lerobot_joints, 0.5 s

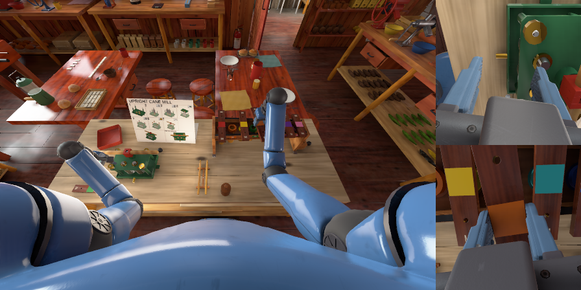R joints 2 30 96 2 -112 -10, 628 -227 1073, 25 3 -97, 15 -99 1, 42. L joints 49 18 97 3 -112 33, 398 561 976, 8 2 -100, 98 -17 8, 61. Torso joints 762. Base. Head 0 57. Camera 100 1 1674, 54 0 -84, 0 -100 0
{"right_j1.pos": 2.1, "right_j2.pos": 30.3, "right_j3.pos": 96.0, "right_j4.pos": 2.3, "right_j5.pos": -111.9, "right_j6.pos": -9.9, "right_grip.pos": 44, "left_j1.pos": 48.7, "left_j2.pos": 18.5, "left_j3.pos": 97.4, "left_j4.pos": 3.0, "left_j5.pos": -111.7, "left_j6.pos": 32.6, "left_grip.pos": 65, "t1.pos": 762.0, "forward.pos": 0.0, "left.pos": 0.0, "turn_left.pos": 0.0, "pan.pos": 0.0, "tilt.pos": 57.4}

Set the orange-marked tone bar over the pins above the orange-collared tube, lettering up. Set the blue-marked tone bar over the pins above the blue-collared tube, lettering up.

{"right_j1.pos": 2.4, "right_j2.pos": 30.3, "right_j3.pos": 95.8, "right_j4.pos": 2.5, "right_j5.pos": -111.8, "right_j6.pos": -10.1, "right_grip.pos": 34, "left_j1.pos": 48.4, "left_j2.pos": 18.3, "left_j3.pos": 97.8, "left_j4.pos": 2.9, "left_j5.pos": -111.8, "left_j6.pos": 32.8, "left_grip.pos": 65, "t1.pos": 762.0, "forward.pos": 0.8, "left.pos": 97.3, "turn_left.pos": -0.1, "pan.pos": 0.0, "tilt.pos": 57.4}
